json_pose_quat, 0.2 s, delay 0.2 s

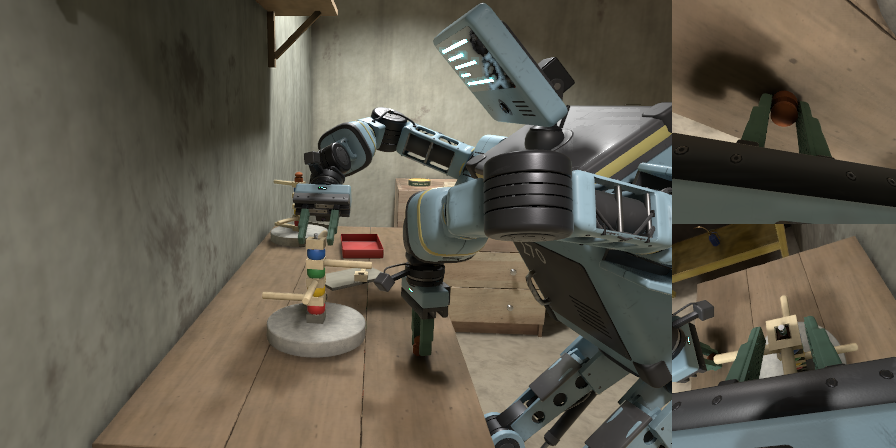R 576 -38 980, 25 77 -59, 95 -31 0, 44. L 398 73 799, 0 1 -100, 3 -100 -1, 28. Base. Camera 705 884 1225, -17 -96 -23, -98 18 0
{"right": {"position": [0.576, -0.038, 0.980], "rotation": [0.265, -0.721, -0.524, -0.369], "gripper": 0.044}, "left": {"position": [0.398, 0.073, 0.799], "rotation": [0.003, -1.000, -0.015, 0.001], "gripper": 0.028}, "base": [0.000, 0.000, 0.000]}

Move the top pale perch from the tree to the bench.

{"right": {"position": [0.577, -0.038, 0.980], "rotation": [0.265, -0.721, -0.523, -0.369], "gripper": 0.023}, "left": {"rotation": [0.002, -1.000, -0.015, 0.000], "gripper": 0.043}}
